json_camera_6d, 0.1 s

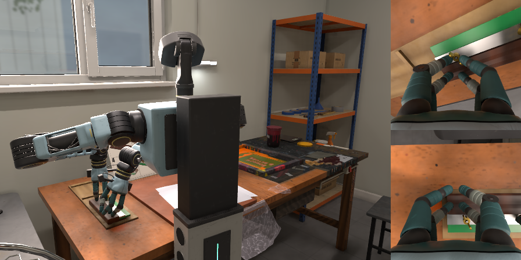R -332 307 1068, -37 92 -11, -62 -16 76, 9, tips 19 -13 131, 19 13 131, -19 13 131, -19 -13 131. L -400 282 1204, 0 98 21, 27 20 -94, 10, tips 18 13 132, 19 -13 131, -19 -12 131, -19 13 131. Base. Camera 574, 0 -98 -21
{"right": {"position": [-0.332, 0.307, 1.068], "rotation": [-0.689, -0.349, -0.635, -0.624, -0.161, 0.765], "gripper": 0.009, "thumb": [0.019, -0.013, 0.131], "index": [0.019, 0.013, 0.131], "middle": [-0.019, 0.013, 0.131], "ring": [-0.019, -0.013, 0.131]}, "left": {"position": [-0.400, 0.282, 1.204], "rotation": [0.963, -0.060, 0.264, 0.271, 0.198, -0.942], "gripper": 0.010, "thumb": [0.018, 0.013, 0.132], "index": [0.019, -0.013, 0.131], "middle": [-0.019, -0.012, 0.131], "ring": [-0.019, 0.013, 0.131]}, "base": [0.000, 0.000, 0.000]}

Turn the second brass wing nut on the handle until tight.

{"right": {"position": [-0.332, 0.313, 1.070], "rotation": [-0.690, -0.349, -0.634, -0.623, -0.160, 0.766], "gripper": 0.009, "thumb": [0.019, -0.013, 0.131], "index": [0.019, 0.012, 0.131], "middle": [-0.019, 0.020, 0.133], "ring": [-0.019, -0.020, 0.134]}, "left": {"position": [-0.398, 0.281, 1.198], "rotation": [0.826, -0.121, 0.551, 0.564, 0.169, -0.808], "gripper": 0.007, "thumb": [0.018, 0.012, 0.131], "index": [0.019, -0.012, 0.131], "middle": [-0.019, -0.013, 0.131], "ring": [-0.019, 0.013, 0.131]}, "base": [0.000, 0.000, 0.000]}
